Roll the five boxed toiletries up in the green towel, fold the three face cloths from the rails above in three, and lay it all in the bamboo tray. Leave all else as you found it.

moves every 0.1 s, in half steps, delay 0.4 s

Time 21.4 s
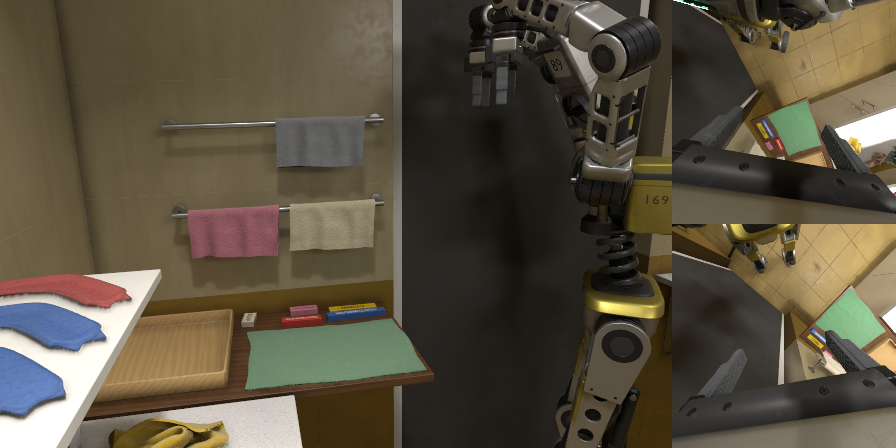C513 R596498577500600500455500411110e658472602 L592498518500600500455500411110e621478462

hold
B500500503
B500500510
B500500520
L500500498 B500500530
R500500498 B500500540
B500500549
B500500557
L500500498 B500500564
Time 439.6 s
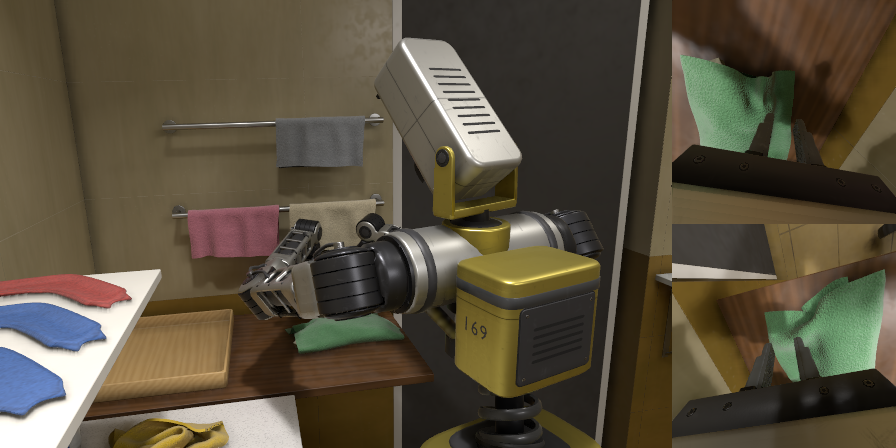C513 R517627560496598521516521404028e579598517 L477626549496598518475481595025e464584470

R499530504499500502500 L499532502
R499528502 L499530502
R499524502500500500500 L502524501
R500518500 L500518500
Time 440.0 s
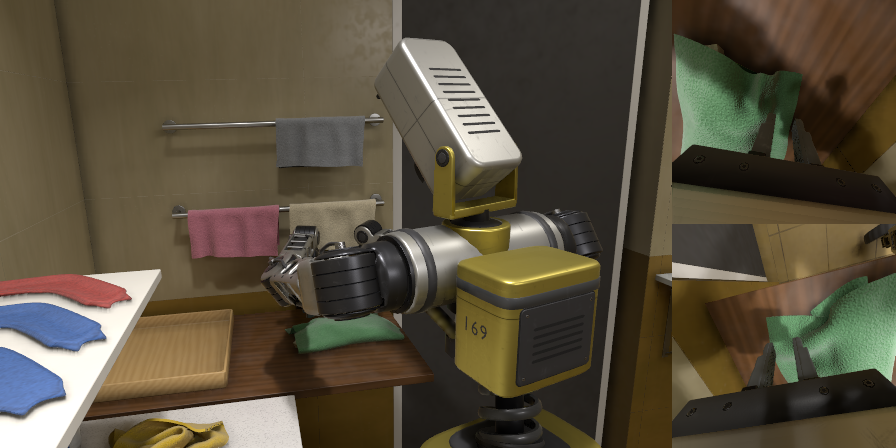C513 R517635564499599510517510402025e575595517 L476635551498600505461494592024e475580476

R500512500 L498514499
hold
R500502500
hold
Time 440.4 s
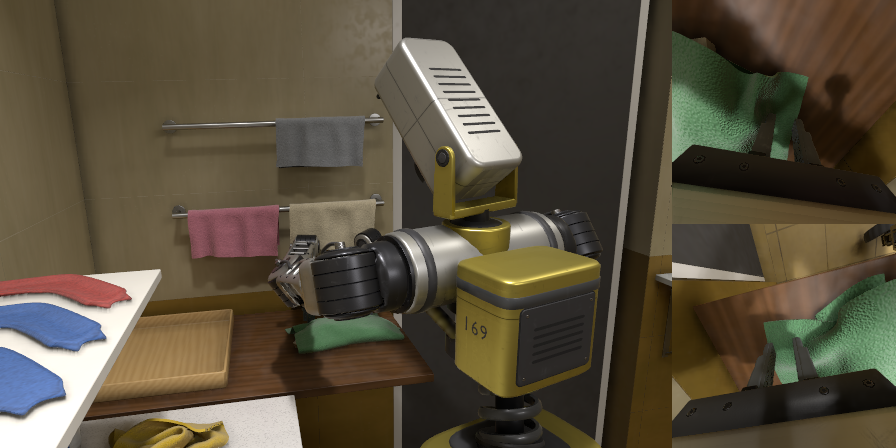C513 R517640565498599510517510402025e575596516 L476640552498600505460494592024e476582477

hold
hold
hold
R500502500 L500502500
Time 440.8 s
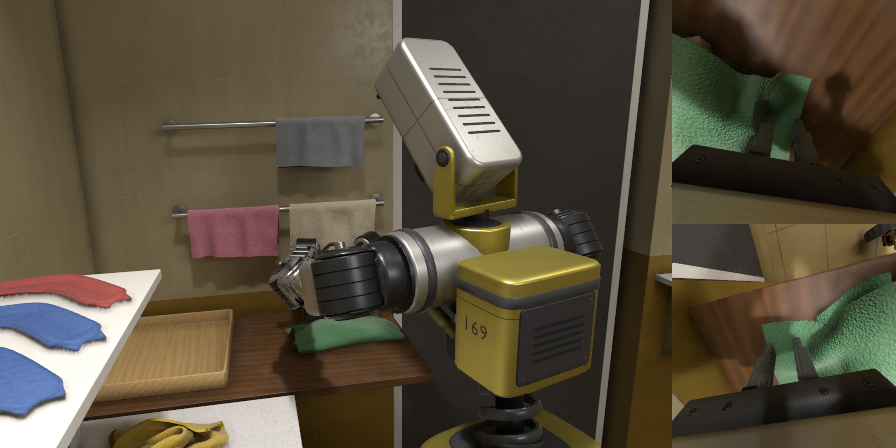C513 R517641565498599510517510402025e575597516 L476642551498600505460494592024e476582476

R500504500
R500508500 L500504500
R500508500500500500497
R500510500
R501510503500500500496 L499504502500500500495
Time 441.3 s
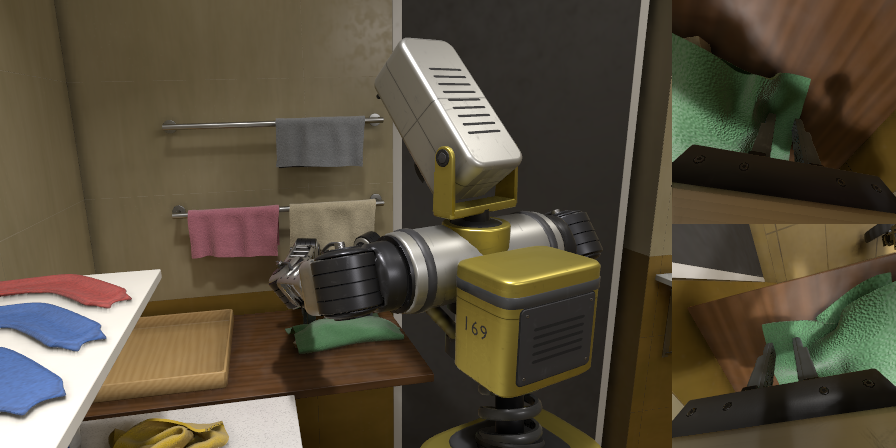C513 R517641565498599510517511402025e575597516 L476642551498600506460494592024e476582476

R500508500 L500504500
R501508498500500500495 L501504498500500500494
R502508497 L502504497
R503508495500500500496 L502504497497498501497
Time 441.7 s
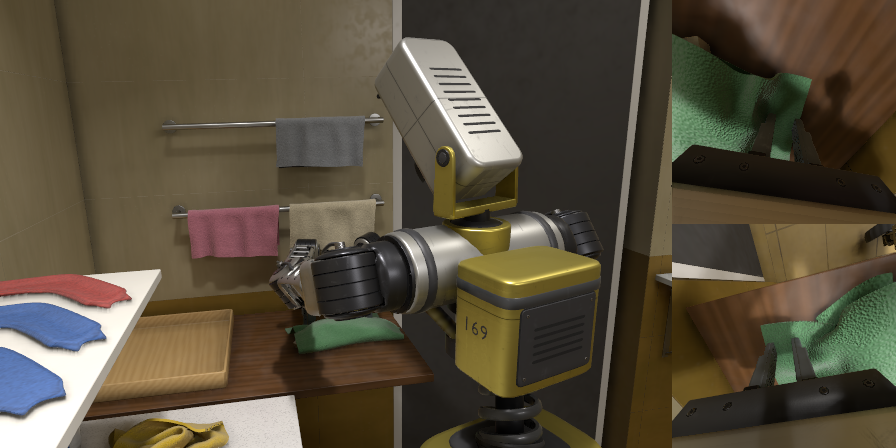C513 R517642565498599510517510402018e575597516 L476642551498600506460494592023e477583477

R502508494 L502504494
R503508495500500500497 L502504494500500500497
R502508494 L501504496
R502510494 L502506497500500500495
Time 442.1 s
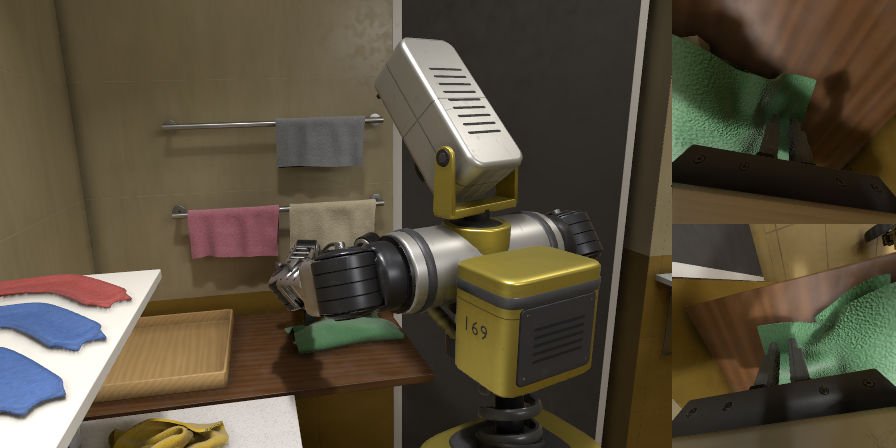C513 R517642565498599510517510402013e575597516 L476642551498600506460494592013e476583476

R502510494 L503506495
R503510492
L501506496
hold
